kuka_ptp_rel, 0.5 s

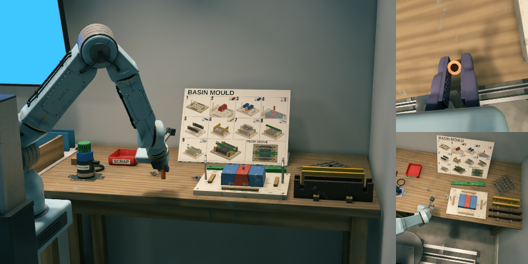R joints 89 36 32 128 84 21 25, 356 -363 80, 66 -3 -75, -5 -100 0, 13. Torso joints 482. Base. Camera -1352 -849 631, 95 21 -24, 21 -98 -2

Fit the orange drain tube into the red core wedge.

PTP_REL {A1 -11.18, A2 2.09, A3 -12.31, A4 -17.88, A5 -16.86, A6 1.75, A7 31.27}
GRIP(0.2)
